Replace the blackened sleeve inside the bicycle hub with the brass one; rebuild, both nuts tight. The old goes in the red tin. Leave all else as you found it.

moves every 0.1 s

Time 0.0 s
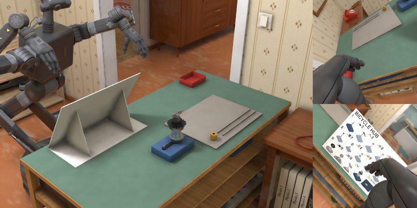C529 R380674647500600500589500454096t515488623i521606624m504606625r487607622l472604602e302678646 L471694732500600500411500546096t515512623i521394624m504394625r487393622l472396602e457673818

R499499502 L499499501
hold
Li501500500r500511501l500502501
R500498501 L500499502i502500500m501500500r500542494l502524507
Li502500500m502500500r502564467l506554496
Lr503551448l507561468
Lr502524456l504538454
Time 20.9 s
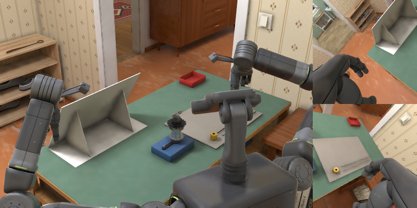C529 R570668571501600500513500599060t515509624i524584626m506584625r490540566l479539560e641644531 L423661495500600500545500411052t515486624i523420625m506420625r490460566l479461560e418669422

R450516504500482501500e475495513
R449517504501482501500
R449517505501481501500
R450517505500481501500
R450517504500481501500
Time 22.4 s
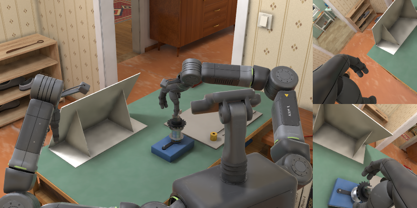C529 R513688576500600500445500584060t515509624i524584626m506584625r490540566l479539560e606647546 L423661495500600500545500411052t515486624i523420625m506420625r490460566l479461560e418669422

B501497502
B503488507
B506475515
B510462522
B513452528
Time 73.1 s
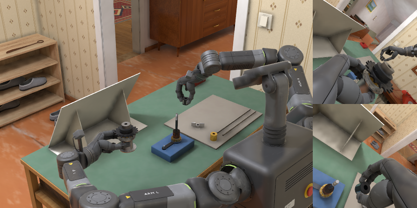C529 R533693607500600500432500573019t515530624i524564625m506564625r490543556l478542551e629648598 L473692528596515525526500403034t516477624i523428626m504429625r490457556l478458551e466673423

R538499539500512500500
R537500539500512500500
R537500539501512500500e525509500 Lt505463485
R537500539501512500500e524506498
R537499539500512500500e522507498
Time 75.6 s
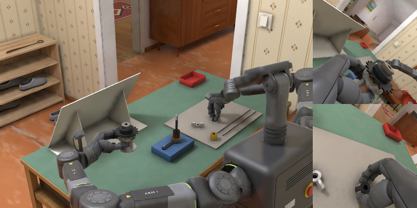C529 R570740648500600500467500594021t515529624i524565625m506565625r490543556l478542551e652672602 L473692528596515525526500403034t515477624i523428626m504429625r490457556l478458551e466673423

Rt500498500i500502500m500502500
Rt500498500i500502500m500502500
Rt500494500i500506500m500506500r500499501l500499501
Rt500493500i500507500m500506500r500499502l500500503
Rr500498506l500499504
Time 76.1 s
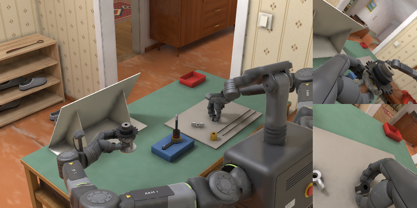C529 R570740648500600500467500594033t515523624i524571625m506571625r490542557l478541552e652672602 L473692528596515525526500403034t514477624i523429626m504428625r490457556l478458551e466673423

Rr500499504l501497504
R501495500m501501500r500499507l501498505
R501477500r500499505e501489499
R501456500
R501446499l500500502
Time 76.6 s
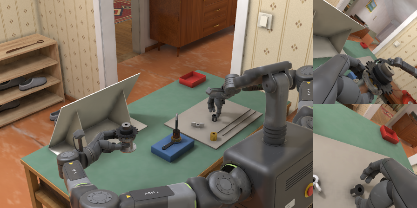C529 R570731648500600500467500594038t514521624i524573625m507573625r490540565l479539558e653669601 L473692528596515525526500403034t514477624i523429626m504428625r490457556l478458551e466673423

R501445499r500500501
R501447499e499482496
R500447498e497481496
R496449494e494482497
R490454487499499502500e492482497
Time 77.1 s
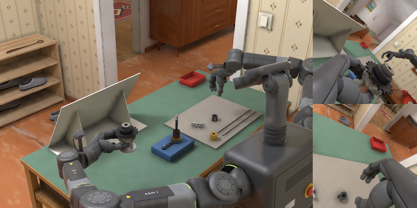C529 R569703647500600500467500594038t514520624i524573625m507574625r490540566l478539560e653660599 L473692528596515525526500403034t513477624i523429626m504428625r490457556l478458551e466673423

R479470475498498504500
R470487464498497505500
R466495460498497505500 Lt508463485
R465497459497497506500e481492502
R465497459497497506500e480490501
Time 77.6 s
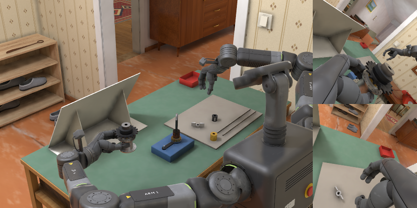C529 R555695631492600497463500593038t514520624i524573625m507574625r490540566l478539560e646654599 L473692528596515525526500403034t514477624i523429626m504429625r490457556l478458551e466673423

R466497459497496506500e477491501
R465497459497496506500e476490500
R465498460497497506500
R465498459498497506500
R466499460498497506500
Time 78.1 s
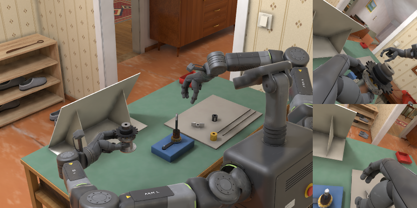C529 R533694607481598491457500590038t514520624i524573625m507574625r490540566l478539560e632649599 L473692528596515525526500403034t514477624i523429626m504429625r490457556l478458551e466673423

R471506465498497506500e474497499
R478517473498497505500e478502500
R488530484e486510504
R497538495e492515506
R502540500
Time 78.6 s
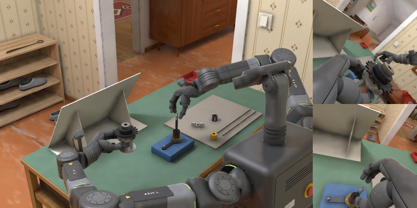C529 R522705595476596488454500589038t514520624i524573625m507574625r490540566l478539560e622652600 L473692528596515525526500403034t515477624i523429626m504429625r490457556l478458551e466673423

R503540500
R502537500
R502535500e493515504
R501526500
R501516499
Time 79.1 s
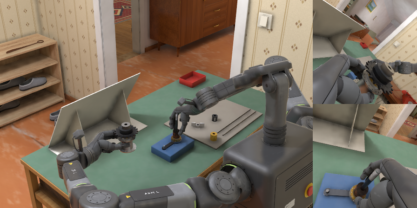C529 R522725595476596488454500589038t514520624i524573625m507574625r490540566l478539560e620661603 L473692528596515525526500403034t515477624i523429626m504429625r490457556l478458551e466673423

R502507499
R502501500
hold
R502499500
Rt501502500i500498500m500497500
Rt501505500i500496500m500495500
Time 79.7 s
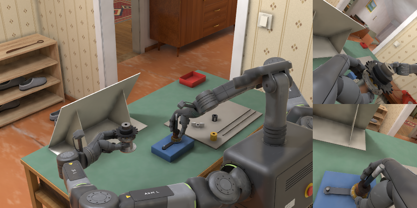C529 R522727595475596488454500589036t515521624i524572625m507572625r490540566l478539560e619662603 L473692528596515525526500403034t515477624i523429626m504429625r490457556l478458551e466673423

Rm500495500
Rt500504500i500496500m500495500
Rt500503500i500496500m500499500
Rt500503500i500496500
Rt500504500i500496500
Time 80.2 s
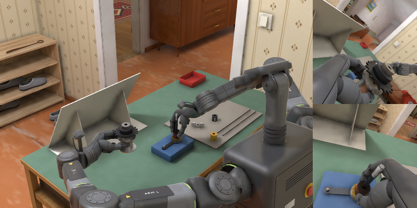C529 R522727595475596488454500589025t515528624i524566625m507569626r490540566l478539560e619662603 L473692528596515525526500403034t515477624i523429626m504429625r490457556l478458551e466673423

Rt500504500i500501500
Rt500499500i499500500m500499500
Rt500504499i499497500m500496499r500500499l501500499
Rt500509498i499493499m499494498r500500497l501500497
Rt501511497m499493498
Rt501512497i499494498r500500497l501500497
Rm500493498r500500497l501500497
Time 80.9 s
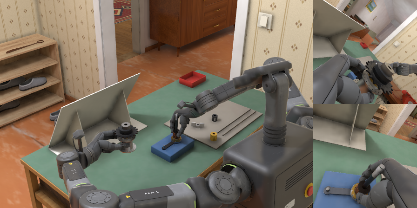C529 R522727595475596488454500589022t516529624i524565625m506567625r490540563l479539556e619662603 L473692528596515525526500403034t515477624i523429626m504429625r490457556l478458551e466673423

R502498500r500500497
R502491500t500511497r500500497l500500498
R502481500r500500497l500500498
R502468500t500513496i499493498l500500498
R502460500t500512497r500501498l500501498
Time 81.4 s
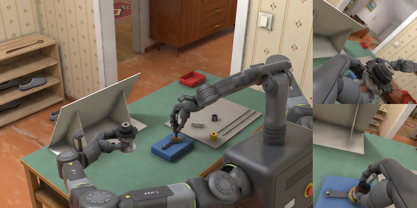C529 R522718595475596488454500589022t516530624i523565625m506567625r491540559l479539553e621659602 L473692528596515525526500403034t515477624i523429626m504429625r490457556l478458551e466673423

R502456500t500513496m500492497e505479493
R502455500t500515496i499492498r500501499e504478492
R502456500t500516495m500491497r499501499l500501499e503480492
R503458502
R508468515500503500500i499492498r499501499l500501499
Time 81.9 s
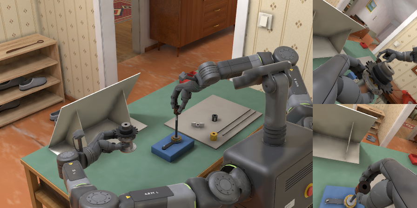C529 R523696596475596488454499589021t515530624i524565625m506567625r490541557l478541551e624649599 L473692528596515525526500403034t515477624i523429626m504429625r490457556l478458551e466673423

R513479530500506500500
R518490542499509500500
R520497549499510501500t501516495r500502499e516507503
R522500552500510500500e515506502
R522499552501510500500e513506502
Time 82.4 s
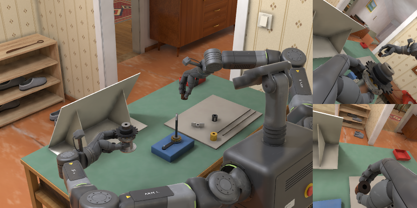C529 R532693621474596491469501595021t515530624i524565625m506567625r490543556l478541551e632651599 L473692528596515525526500403034t515477624i523429626m504429625r490457556l478458551e466673423

R522499550501511500500e509506502
R522500550501511500500e508507502
R522500551500510500500e503508503
R521502551500510500500e501506502
R520510547501511500500
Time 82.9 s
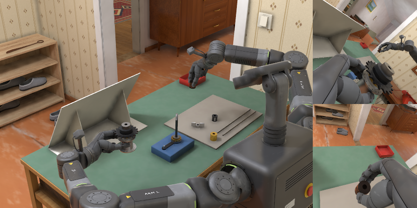C529 R543694648473596496489501599021t515530624i524565625m506567625r490543556l478541551e635654601 L473692528596515525526500403034t515477624i523429626m504429625r490457556l478458551e466673423

R518520541501510500500
R513532529501506501500
R508543517
R504548506500501500500e500518505
R502549501e498516504
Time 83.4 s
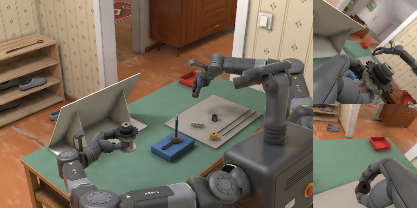C529 R547715660473596498496501600021t515530624i524565625m506567625r490543556l478541551e635663603 L473692528596515525526500403034t515477624i523429626m504429625r490457556l478458551e466673423

R501548499e497518504
R501548499e496519504
R501539499
R501530498
R501518499
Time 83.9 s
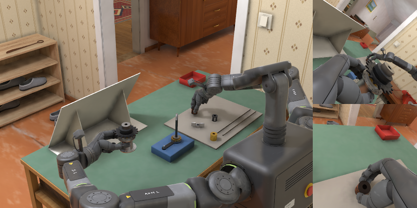C529 R547737659473596498496501600021t515530624i524565625m506567625r490543556l478541551e633672605 L473692528596515525526500403034t515477624i523429626m504429625r490457556l478458551e466673423

R502511499
hold
R501500499
hold
Lt506463485i498521493m501516494
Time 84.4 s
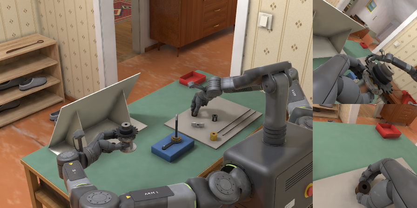C529 R547739659472596499497500600021t515530624i524565625m506567625r490543556l478541551e633673605 L473692528596515525526500403034t515477624i523429626m504429625r490457556l478458551e466673423

R501500500t502512497i499494499m500493498
Rt500504499i500498499m500498499
Rt500499500i500501500m500501500
Rt500499500i500502500m500502500
Rt500499500i500502500m500502500
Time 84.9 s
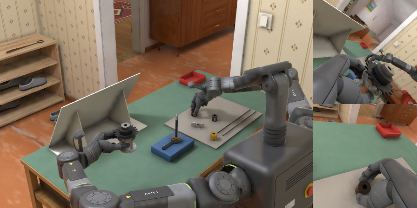C529 R547739660473596499496500600024t515528624i524566625m507568625r490543556l478541551e633673605 L473692528596515525526500403034t513477624i523429625m505429625r490457556l478458551e466673423

Rt500498500i500503500m500502500
Rt500494500i500506500m500505500r500499501l500499501
Rt500493500i500506500m500504500r500499502l501497503
Rr500498506l501498505
Rr500499504
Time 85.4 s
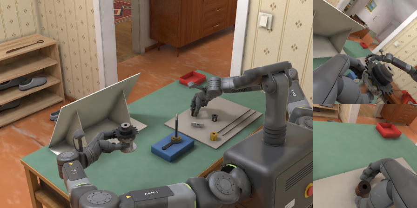C529 R547739660473596499496500600037t515521624i524573625m507573625r490541560l479539555e633673605 L473692528596515525526500403034t513477624i523429625m505429625r490457556l478458551e466673423

R502495499r500499507l500500503
R502478499r500499505
R503461496r500499503l500500502e506483497
R507462481500499500500r500500502e514482496 Lt509462485
R512474465500497500500r500500501l501500502e524487495
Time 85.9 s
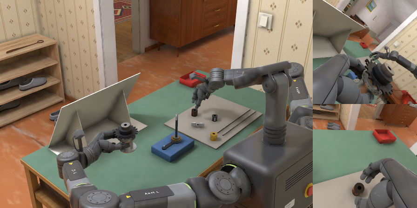C529 R549726654472596499495500600038t515520624i524573625m507574625r490540566l478539558e637668604 L473692528596515525526500403034t514477624i523429625m506429625r490457556l478458551e466673423

R516489455500497500500e528495496
R518497450500497500500l500500502e527499494
R518503448500496500500l500500501e526501494
R518504448500496500500e523502494
R518503448499496500500e521503494
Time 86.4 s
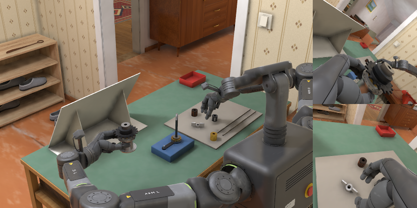C529 R557725628472596498489499599038t515520624i524573625m507573625r490540566l479539559e651667601 L473692528596515525526500403034t515477624i523429625m505429625r490457556l478458551e466673423

R518503448499496500500e518502494
R518503447499497500500
R517503450499497500500
R511502469
hold
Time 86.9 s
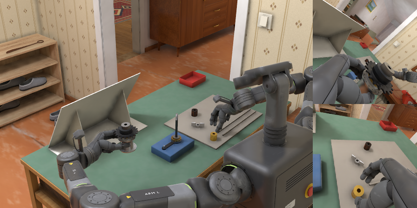C529 R564727606472596496485499599038t515520624i524573625m507573625r490540566l479539559e659669599 L473692528596515525526500403034t515478624i523429625m505429625r490457556l478458551e466673423

R501500498
hold
R501501500
R500510503
R499519505
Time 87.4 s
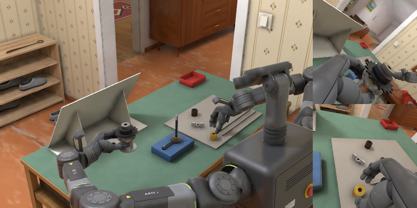C529 R564730606473596495484500599038t515520624i524573625m507573625r490540566l479539559e658669599 L473692528596515525526500403034t515478624i523429625m505429625r490457556l478458551e466673424

R499520504
R500516502
R501514500e497501502
R502513499e495501501
R501507499e497503501
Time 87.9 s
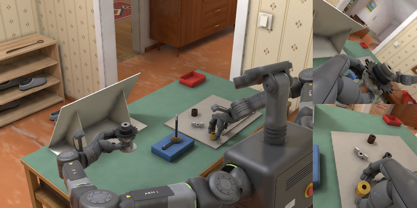C529 R564739607473596495484500599038t515520624i524573625m507573625r490540566l479539559e656672600 L473691528596515525526500403034t515478624i523429625m505429625r490457556l478458551e466673423

Re500501501
hold
hold
Rt500503500i500497500m500497500
Rt500505500i500495500m500495500
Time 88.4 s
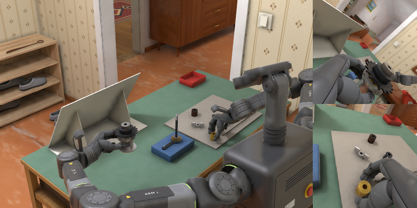C529 R563739607472596495484500599035t515522624i524572625m507572625r490540566l479539559e656672600 L473692528596515525526500403034t515478624i523429625m505429625r490457556l478458551e466673423

Rm500495500
Rt500504500i500495500m500495500
Rt500504500i500495500m500499500
Rt500504500i500495500
Rt500504500i500497500
Rt500505499i499497499m500495499r500500499
